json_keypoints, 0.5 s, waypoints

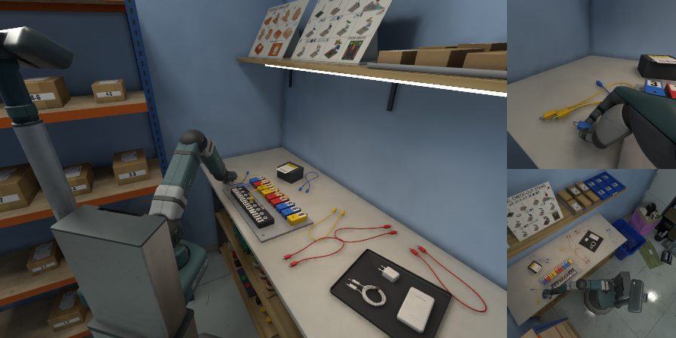R 767 76 14, 39 52 -76, 79 -62 -2, 2, tips 16 34 124, 16 56 126, 7 44 63. Base. Camera -438 -438 742, 86 25 -45, 26 -96 -3
{"arm": {"points": [720.6, 14.0, 105.4, 758.9, 83.1, 14.4, 775.9, 69.8, 14.0], "thumb": [16.0, 33.7, 123.5], "index": [16.0, 56.3, 125.5], "middle": [6.8, 44.4, 63.0]}, "base": [0.0, 0.0, 0.000]}

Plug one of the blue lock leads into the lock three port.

{"arm": {"points": [696.4, 5.8, 80.2, 758.4, 83.9, 12.7, 772.6, 69.8, 12.3], "thumb": [18.4, 46.6, 119.4], "index": [18.0, 42.2, 120.3], "middle": [6.8, 44.4, 62.9]}}
